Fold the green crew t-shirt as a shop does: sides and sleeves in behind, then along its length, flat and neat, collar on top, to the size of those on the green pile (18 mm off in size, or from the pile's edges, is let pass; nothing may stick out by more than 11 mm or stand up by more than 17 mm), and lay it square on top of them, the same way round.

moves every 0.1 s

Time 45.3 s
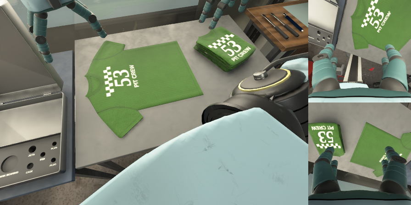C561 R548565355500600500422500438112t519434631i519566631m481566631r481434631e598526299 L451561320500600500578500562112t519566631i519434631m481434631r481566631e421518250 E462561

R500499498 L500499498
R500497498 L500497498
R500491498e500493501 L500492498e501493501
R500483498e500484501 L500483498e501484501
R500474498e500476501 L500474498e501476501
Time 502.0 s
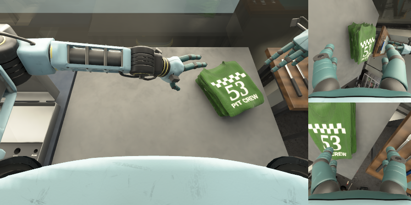C564 R625611351481598491589521539112t519433630i519568631m481567630r481433631e611533286 L532611338570564530559423526112t519566631i519434631m481434631r481567631e419558306 E500564

hold
hold
hold
hold
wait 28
done
